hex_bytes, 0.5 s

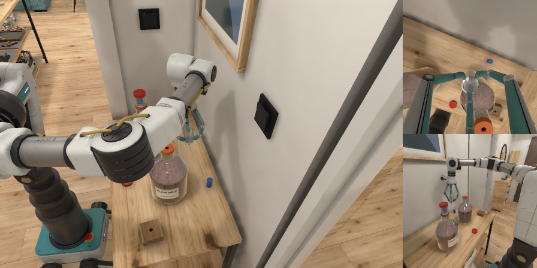R -10 670 705, 9 99 5, 13 4 -99, 33, tips 0 -22 198, 21 12 199, -19 12 199. Camera 1649, 4 68 73, 100 -6 0

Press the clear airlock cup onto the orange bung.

5A0A9C4207B87A47FBE618008557DF7997C67C58697C87C6
